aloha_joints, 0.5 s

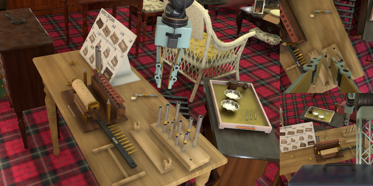R joints 15 46 79 0 56 -72, 902 -235 1034, -2 1 -100, 84 -55 -2, 28. Torso joints 154. Camera 295 -1013 1648, 44 69 -57, 86 -50 7
[0.265, 0.801, 1.375, 0.005, 0.985, -1.261, 0.16, 0.154]

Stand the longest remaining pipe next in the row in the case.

[0.370, 0.925, 1.154, 0.001, 1.062, -1.172, 0.16, 0.154]
